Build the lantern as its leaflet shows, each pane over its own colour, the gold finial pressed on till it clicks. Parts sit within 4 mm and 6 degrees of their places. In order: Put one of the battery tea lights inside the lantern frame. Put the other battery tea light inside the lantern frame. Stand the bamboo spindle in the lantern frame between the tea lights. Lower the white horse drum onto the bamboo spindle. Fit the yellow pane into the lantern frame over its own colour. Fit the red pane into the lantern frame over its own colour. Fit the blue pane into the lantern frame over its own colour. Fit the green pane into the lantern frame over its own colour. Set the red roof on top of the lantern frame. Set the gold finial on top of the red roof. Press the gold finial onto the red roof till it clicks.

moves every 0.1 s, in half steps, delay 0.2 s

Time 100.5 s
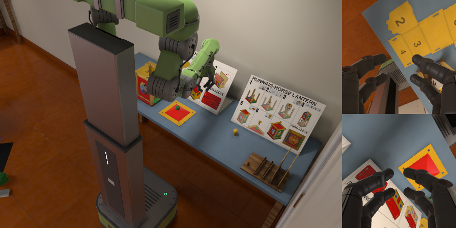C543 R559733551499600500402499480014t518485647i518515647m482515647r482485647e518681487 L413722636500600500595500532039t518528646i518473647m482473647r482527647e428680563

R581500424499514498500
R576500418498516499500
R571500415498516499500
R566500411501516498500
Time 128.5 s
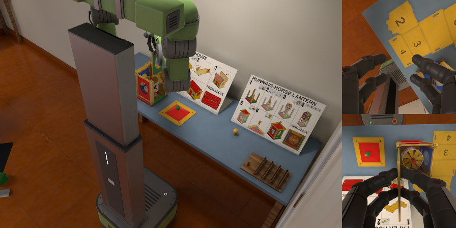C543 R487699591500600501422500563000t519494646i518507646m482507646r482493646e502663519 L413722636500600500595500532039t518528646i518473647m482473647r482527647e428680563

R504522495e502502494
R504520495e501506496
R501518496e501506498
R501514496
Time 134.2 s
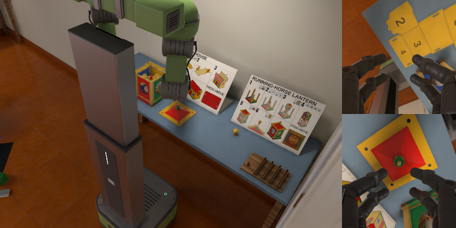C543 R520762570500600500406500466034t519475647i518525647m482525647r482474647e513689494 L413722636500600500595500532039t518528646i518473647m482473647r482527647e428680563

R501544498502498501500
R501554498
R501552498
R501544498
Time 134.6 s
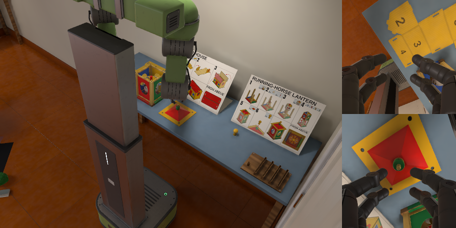C543 R520771570500600500406500465034t519475647i518525647m482525647r482474647e513691495 L413722636500600500595500532039t518528646i518473647m482473647r482527647e428680563

R499534496
R501520496
R501510498
hold
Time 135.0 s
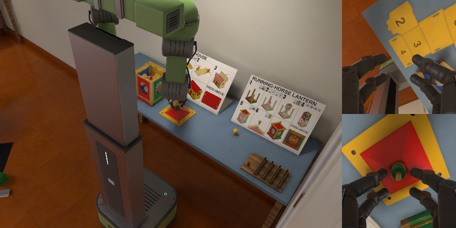C543 R520779570500600500406500465034t519475647i518525647m482525647r482474647e513693496 L413722636500600500595500532039t518528646i518473647m482473647r482527647e428680563

hold
Rt500503500i500497500m500497500r500503500
Rt500505500i500494500m500495500r500505500
Rt500505500m500495500r500505500
Rt500505500i500494500m500495500r500505500
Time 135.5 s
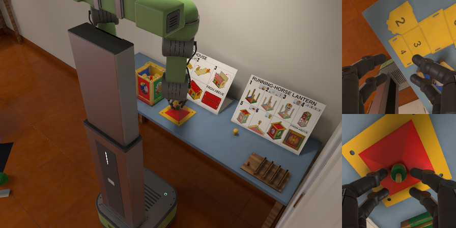C543 R520780570500600500406500465032t519476647i518524647m482524647r482476647e513694497 L413722636500600500595500532039t518528646i518473647m482473647r482527647e428680563

Rt500504500m500495500r500505500
Rt500503499i500495498m500495498r500505499
Rt500509497i500486495m500487495r500513496
Rt500514494i500479491m500481492r500519492
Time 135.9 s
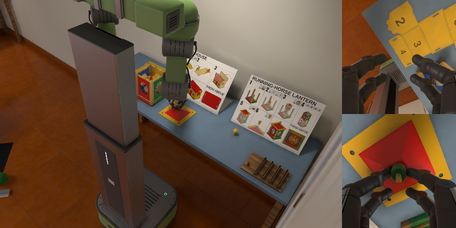C543 R520780570500600501406501465021t519482647i518519647m482517647r482482646e513694497 L413722636500600500595500532039t518528646i518473647m482473647r482527647e428680563

R501496496t500512495i500482493m500486494r500514494
R501486496t500512496i500483494m500493498r500507498
R499474498t500510497i500486495m500498500r500502500
R498456499t500509497i500487496m500500501r500500501
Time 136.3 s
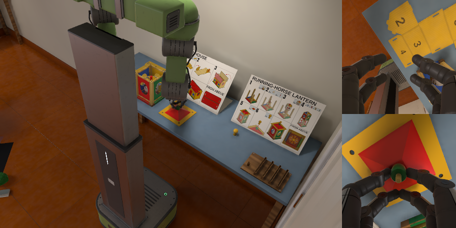C543 R520779570500600501406501465018t519483646i518517646m482506642r482493642e513694496 L413722636500600500595500532039t518528646i518473647m482473647r482527647e428680563

R501446498t500507498i500490497m500502501r500498501
R501450498t500505498i500492498m500504501r500496501
R501462498t500504499i500494498m500505502r500495501
R501478498t500503499i500495499m500505502r500494502
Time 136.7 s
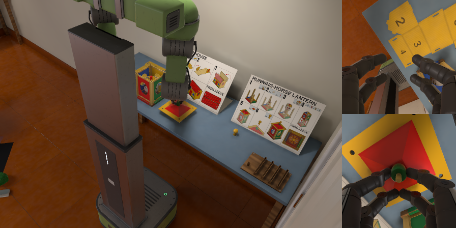C543 R520768570500600501406501465019t519482647i518518647m482508643r482491644e513691494 L413722636500600500595500532039t518528646i518473647m482473647r482527647e428680563

R501492498i500496499m500504502
Rm500503501r500497501
hold
hold
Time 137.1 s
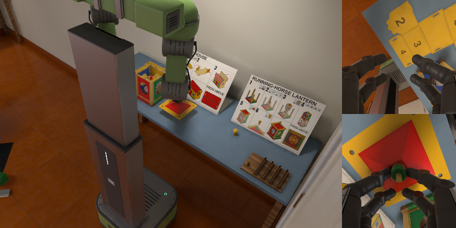C543 R519766570500600501406500465020t519482647i518518647m482513646r482486646e513690494 L413722636500600500595500532039t518528646i518473647m482473647r482527647e428680563

hold
R501484498i500494498m500499500r500501500
R501464498t500504499
R501440498e501474498
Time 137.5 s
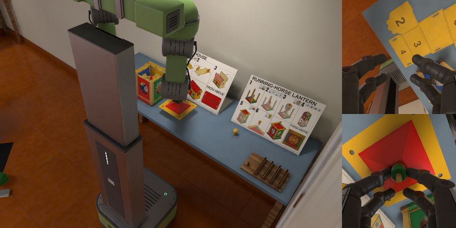C543 R519766570500600500406500465020t519482647i518518647m482514646r482485646e513690494 L413722636500600500595500532039t518528646i518473647m482473647r482527647e428680563

R499420496
R499408496i500495499r500499500
R498404499t500503499i500496499m500501500
R486408511498500501500m500502500r500498500
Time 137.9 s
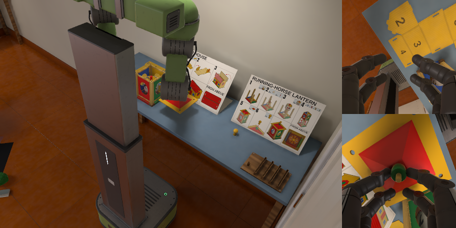C543 R520751570500600501406501465020t519482647i518518647m482513646r482486646e513686493 L413722636500600500595500532039t518528646i518473647m482473647r482527647e428680563

R473418521t500502499i500496499r500498500
R458430536
R443442550500498500500t500503499i500495498m500499500r500501500
R433458557t500506498i500492497m500497499r500504499
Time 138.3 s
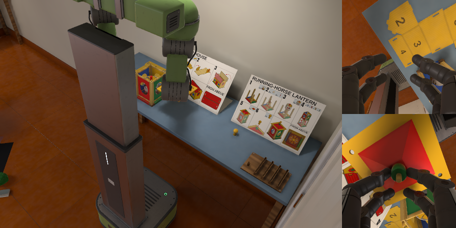C543 R514730575500600500406500465021t519482647i518518647m482515646r482484646e512677498 L413722636500600500595500532039t518528646i518473647m482473647r482527647e428680564

R430470559499498502500t500507498i500490497m500495498r500506498
R432478559i500491497
R435486556501498502500t500506498r500502499
R447494545t500505498i500493497m500500501r500499500
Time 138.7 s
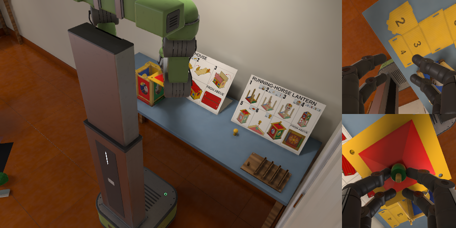C543 R499723589500600499407500464019t519482647i518518647m482511644r482489644e507673513 L413722636500600500595500532039t518528646i518473647m482473647r482527647e428680563

R462502530i500494498m500502501r500498501
R481512513t500504498r500497501
R496518501t500504499e499502504
R501512496
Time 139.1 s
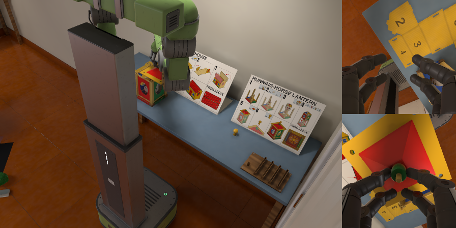C543 R490723596499600500407499463020t519482647i518518647m482511645r482488644e504671520 L413722636500600500595500532039t518528646i518473647m482473647r482527647e428680563

R501504496t500506498i500492497m500498499r500502499
hold
Ri500492498
Rr500501500
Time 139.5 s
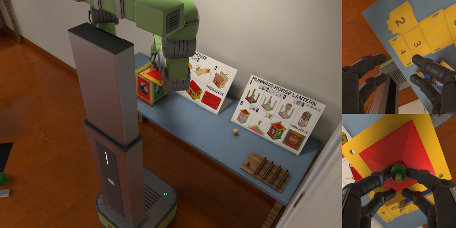C543 R490726596499600500407499463020t519482647i518518647m482511645r482487645e504672521 L413722636500600500595500532039t518528646i518473647m482473647r482527647e428680563

hold
R495498503
R486498512
R470498524501498498500t500505499i500492498m500501501r500499501
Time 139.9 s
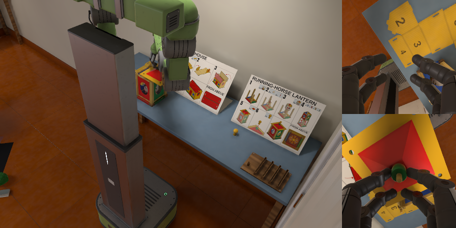C543 R490726597499600500407499463020t519483646i518518647m482510644r482489644e504672521 L413722636500600500595500532039t518528646i518473647m482473647r482527647e428680563

R453500540t500504499i500493498
R448500547m500502501
R455502541502500499500i500494498m500502500r500498500
R469508526t500503499i500495499m500503501r500497501
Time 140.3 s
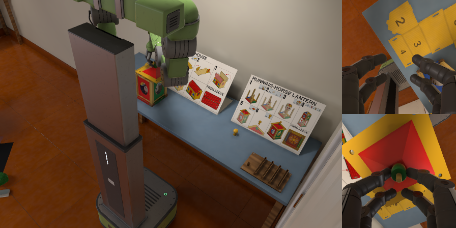C543 R482726604500600500407500462020t519482647i518518647m482511645r482488645e500669527 L413722636500600500595500532039t518528646i518473647m482473647r482527647e428680563

R485512510i500496499m500503501
R498512499t500502499
R501512496
R501510496r500499500
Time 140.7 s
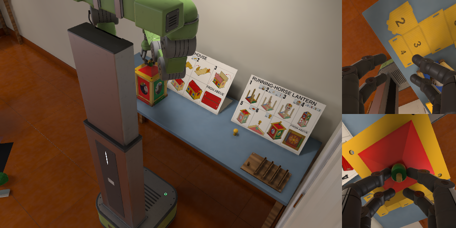C543 R476729610501600500407501462020t519482647i518519647m482514646r482485646e496667534 L413722636500600500595500532039t518528646i518473647m482473647r482527647e428680563

R501504496t500504499i500495498
Ri500494498m500498499r500501499
Rt500505499i500493498r500503499
Rt500505498m500497499
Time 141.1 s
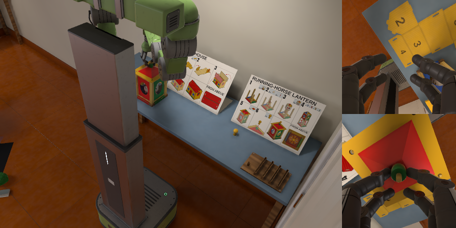C543 R477730610501600501407501462020t519482647i518518647m482514646r482484646e496668534 L413722636500600500595500532039t518528646i518473647m482473647r482527647e428680563

R501502496499500502500m500499500
R499508496t500504498i500494498r500499500
R499508496499500502500t500502500i500497499r500499500
R501504498t500500501i500499500
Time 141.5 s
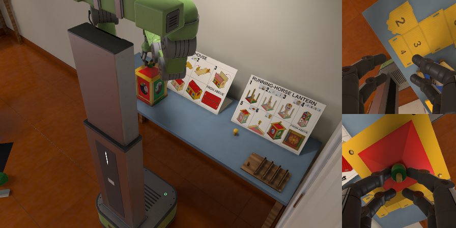C543 R476731609500600500407500462020t519482647i518518647m482512645r482487645e496669534 L413722636500600500595500532039t518528646i518473647m482473647r482527647e428680563

R501502498t500499500i500501500m500501500r500499500
Rt500498500i500502500m500502500r500498500
Rt500498499i500502499m500504500r500497500
Rt500497500i500503500m500504500r500497500
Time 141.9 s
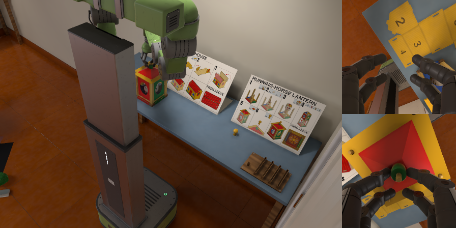C543 R476732610499600500407499462022t519481647i518519647m482513645r482486645e496669534 L413722636500600500595500532039t518528646i518473647m482473647r482527647e428680563

Rt500495500i500506500m500509501r500492501
Ri500505500m500508501r500492501
Rm500507501
R501496496
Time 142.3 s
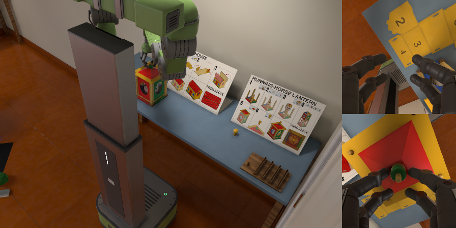C543 R476732610499600500407499462032t519476647i518524647m482521646r482479646e496669534 L413722636500600500595500532039t518528646i518473647m482473647r482527647e428680563

R501482496
R501464496m500502500
R501446496m500501500r500499500
R504438493t500498499i500502499m500503500r500497500
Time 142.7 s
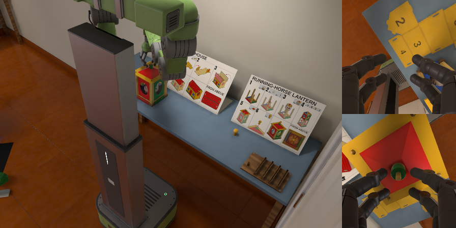C543 R476730609499600500407499462035t519475647i518526647m482524646r482476646e496669534 L413722636500600500595500532039t518528646i518473647m482473647r482527647e428680563

R519450487t500497499m500503500r500496500
R535472475i500502500
R555496462t500499500
R573514451m500501500e535518452
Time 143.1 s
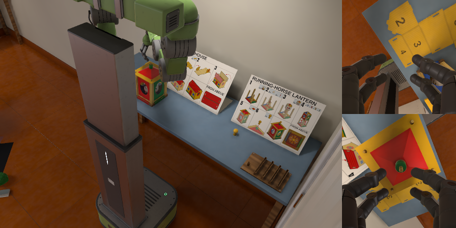C543 R480719607499600501407499462039t519472646i518527646m482527646r482473646e498665531 L413722636500600500595500532039t518528646i518473647m482473647r482527647e428680563

R581526445
R584532443
R582534443498502499500
R582534443
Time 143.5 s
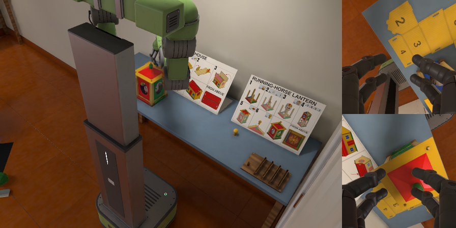C543 R495722598499600501407499462040t519472646i518528647m482528646r482472646e505669522 L413722636500600500595500532039t518528646i518473647m482473647r482527647e428680563

R584534443
R584536443
R583536445
R583534445
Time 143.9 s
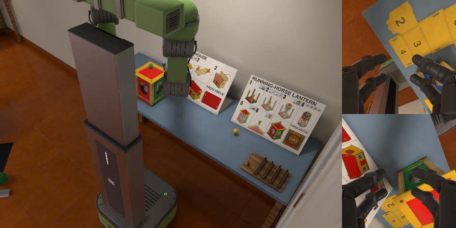C543 R513730585498600500407499463039t519472646i518528647m482528646r482472646e511675510 L413722636500600500595500532039t518528646i518473647m482473647r482527647e428680563

R584534443501502498500e515510456
R584534443
R582534443
R581534445
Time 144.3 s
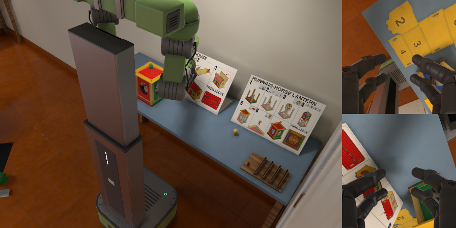C543 R532738574499600500407499464039t519472646i518528647m482528646r482472646e516679499 L413722636500600500595500532039t518528646i518473647m482473647r482527647e428680563

R583534445
R584534443
R584534443499502498500
R583534445
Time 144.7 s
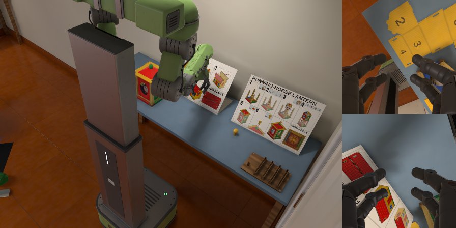C543 R553747560498600501407499464039t519472646i518528647m482528646r482472646e518682491 L413722636500600500595500532039t518528646i518473647m482473647r482527647e428680563

R581534445
R581534445e518502497
R583534445
R583532445
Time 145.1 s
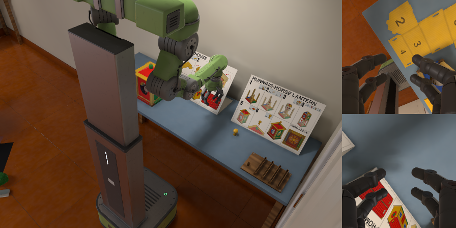C543 R569754550499600500407499465039t519472646i518528647m482528646r482472646e521684490 L413722636500600500595500532039t518528646i518473647m482473647r482527647e428680563

R583532445
R583532445
R580532447
R572530453
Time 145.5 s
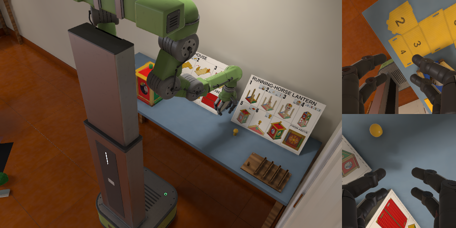C543 R589762536499600500407499465039t519472646i518528647m482528646r482472646e529685491 L413722636500600500595500532039t518528646i518473647m482473647r482527647e428680563

R554522464499502498500
R534512477
R516504488
R503500497501500498500
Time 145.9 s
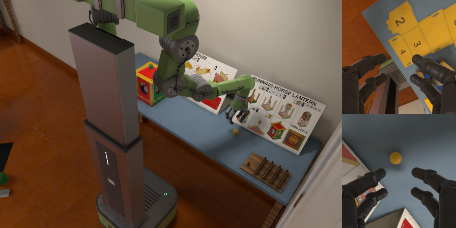C543 R602767528499600500406499465039t519472646i518528647m482528646r482472646e537686491 L413722636500600500595500532039t518528646i518473647m482473647r482527647e428680563

R498498499
hold
hold
hold
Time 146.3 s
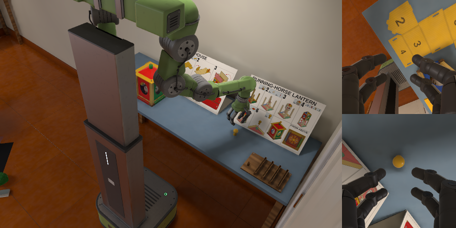C543 R602768528500600500406500465039t519472646i518528647m482528646r482472646e537686491 L413722636500600500595500532039t518528646i518473647m482473647r482527647e428680563

R500500500
hold
R498500499
hold
hold
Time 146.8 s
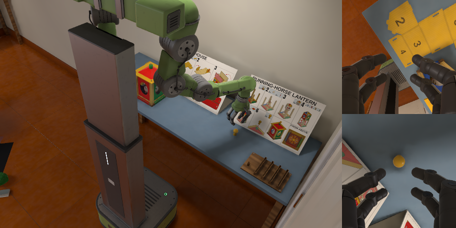C543 R602768528500600500406500465039t519472646i518528647m482528646r482472646e537686492 L413722636500600500595500532039t518528646i518473647m482473647r482527647e428680563

hold
R501510498
R501524498
R499540498
R501550496501500498500
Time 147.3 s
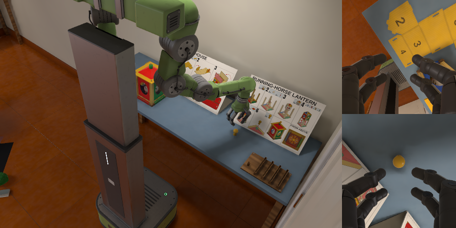C543 R602770528500600500406500465039t519472646i518528647m482528646r482472646e538687492 L413722636500600500595500532039t518528646i518473647m482473647r482527647e428680563

R499550496
R499542498t500502500i500497500m500497500r500502500
R500530500t500504500i500495500m500495500r500504500
R499518498t500504500i500495500
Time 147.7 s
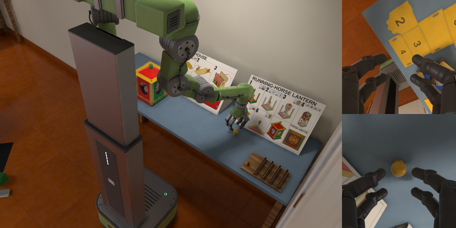C543 R602781528500600500406500465039t519473646i518527647m482528646r482472646e540690493 L413722636500600500595500532039t518528646i518473647m482473647r482527647e428680563

R499508498t500504500i500495500m500495500r500504500
Rt500504500i500496500m500496500r500504500
Rr500504500
Ri500495499m500496499
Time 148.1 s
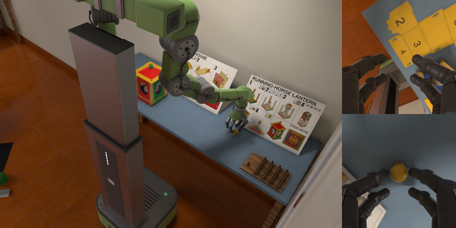C543 R603784528500600500406500465028t519478646i518522647m482522646r482477646e540690493 L413722636500600500595500532039t518528646i518473647m482473647r482527647e428680563

Rt500507498i500487496m500489497r500510497
R499498498t500512496i500481493m500482494r500517494
R499488498t500511496i500485494m500487495r500513495
R499474498t500510497i500489497m500495499r500505499
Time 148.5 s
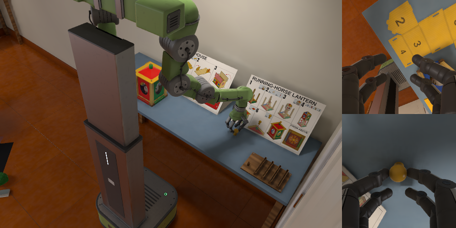C543 R602784528500600500406500465022t519479646i518518646m482512644r482487644e540690493 L413722636500600500595500532039t518528646i518473647m482473647r482527647e428680563

R498456499t500507498i500493498m500504502r500496502e493484496
R500446500t500505499i500495499m500506503r500494503
R499450498t500504499i500496499m500507503r500493503
R499462498t500503499i500497499m500506502r500494502
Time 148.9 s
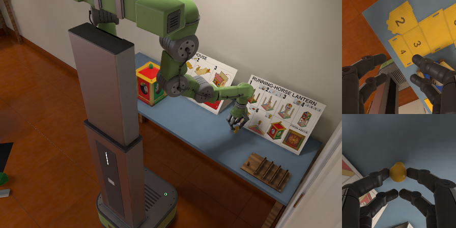C543 R602775528501600500406501465023t519479647i518518646m482509644r482489643e538688492 L413722636500600500595500532039t518528646i518473647m482473647r482527647e428680563

R501480498i500498499m500505501r500495501
Ri500498500m500504501r500496501
Rt500502500i500498500r500497501
R498498499m500502501
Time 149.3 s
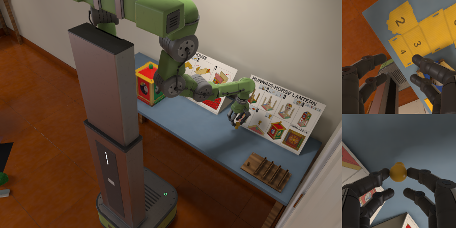C543 R602770528501600500406501465024t519479647i518520646m482515645r482483645e537687491 L413722636500600500595500532039t518528646i518473647m482473647r482527647e428680563

R498496499m500502500r500498500
R496482499t500501499r500498500
R491462503i500498499
R473444515
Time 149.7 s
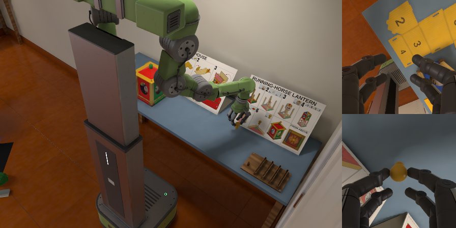C543 R602769528500600500406500465025t519479647i518520647m482518646r482480646e537686491 L413722636500600500595500532039t518528646i518473647m482473647r482527647e428680563

R452436529t500503499i500497499m500499500r500501500
R434440541t500505499i500493498m500495499r500505499
R421448549t500507498i500491497m500493498r500507498
R413460554
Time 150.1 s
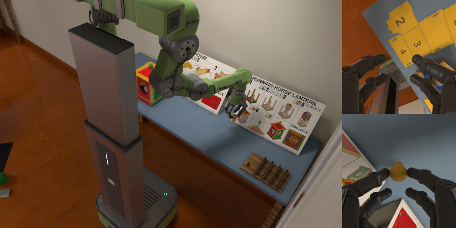C543 R595757533501600500406501465025t519479646i518520647m482518646r482480646e532684490 L413722636500600500595500532039t518528646i518473647m482473647r482527647e428680563

R411468555500500500500t500504499i500493499m500499500r500502500
R410470557t500503499i500495499m500502501r500498501e471488498
R410470557i500496499m500504501r500496501
R411472555t500502500i500497499m500504501
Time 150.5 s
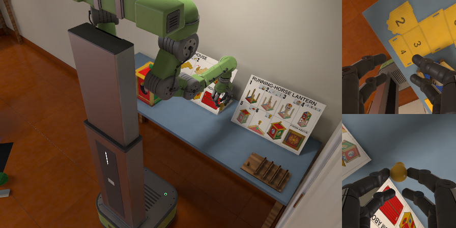C543 R574748547502600500406502465023t519480646i518519647m482513645r482485645e521682489 L413722636500600500595500532039t518528646i518473647m482473647r482527647e428680563

R411472555502500501500r500497501
R410470557i500498500m500502501r500498501
R410470557t500502499
R412470557m500502500r500498500
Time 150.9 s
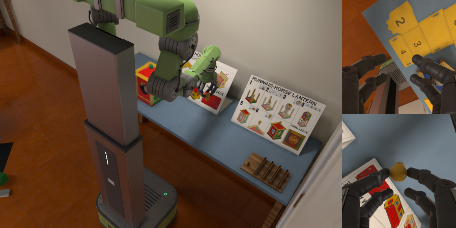C543 R554741559503600500406503465024t519479647i518520647m482517646r482482646e518680490 L413722636500600500595500532039t518528646i518473647m482473647r482527647e428680563

R411470555
R411470555502500501500t500501500m500501500
R411470555e488484540
R413470555t500502500i500497499m500499500r500501500e486480546
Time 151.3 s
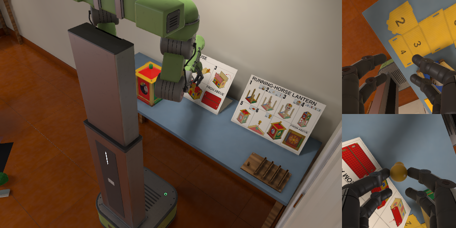C543 R534735572503600500406503465025t519479647i518520647m482518646r482480646e516679497 L413722636500600500595500532039t518528646i518473647m482473647r482527647e428680563

R413468555
R411470555502500501500
R413470555m500501500r500499500
R413470554i500498499
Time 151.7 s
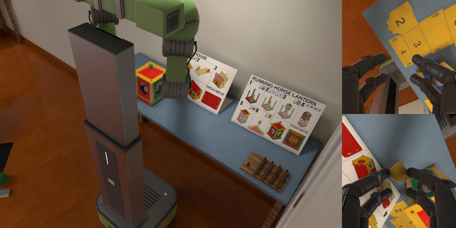C543 R517729583504600501406503466025t519479647i518520647m482518646r482480646e513676505 L413722636500600500595500532039t518528646i518473647m482473647r482527647e428680563

R413468554t500501499
R413468554502500501500
R413468554
R416470552t500503499i500497499m500499500r500502500
